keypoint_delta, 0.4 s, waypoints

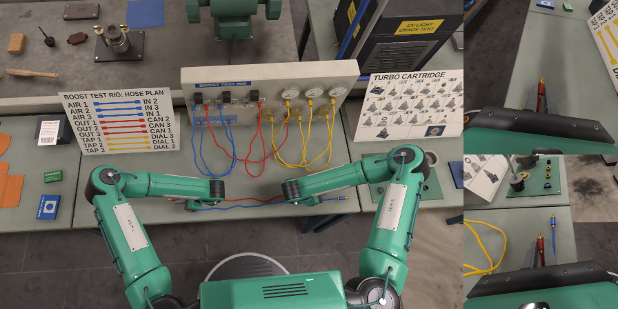R 366 1217 330, 72 67 19, 25 0 -97, 14. L -215 1218 295, -75 67 1, 2 1 100, 13. Base. Camera 1270, 0 93 37, 100 0 0

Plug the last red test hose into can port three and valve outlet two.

R510400519471499543478499574 L534398518523500553508501582 B500500500
